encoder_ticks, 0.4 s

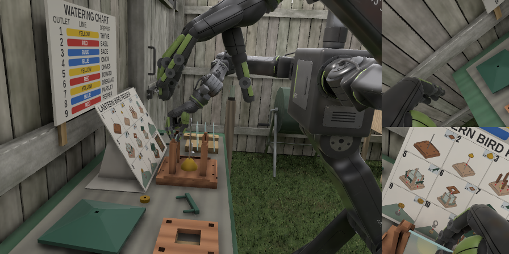R joints 91 30 -104 111 45 -64 101, 499 -18 961, 3 24 -97, 100 -1 3, 0, tips 15 40 124, 24 54 126, 7 54 125, -10 42 56, -22 42 51. L joints 50 90 -11 90 90 -92 0, 389 544 1209, 0 0 -100, -100 0 0, 96, tips 15 12 123, 21 -106 124, 4 -106 125, -13 -107 122, -28 -104 102. Torso joints 450. Base. Camera 382 971 1271, 7 -96 -26, -100 -8 4
3089,2384,864,3312,2557,1316,3203,0,15,40,124,24,54,126,7,54,125,-10,42,56,-22,42,51,2622,3071,1922,3071,3071,997,2047,96,15,12,123,21,-106,124,4,-106,125,-13,-107,122,-28,-104,102,450,0,0,2048

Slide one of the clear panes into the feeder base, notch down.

3083,2382,862,3309,2551,1318,3205,6,15,36,124,24,58,126,7,58,125,-10,42,56,-21,41,52,2622,3069,1923,3070,3069,996,2047,96,15,12,123,21,-106,124,4,-106,125,-13,-107,122,-28,-104,102,450,0,0,2048
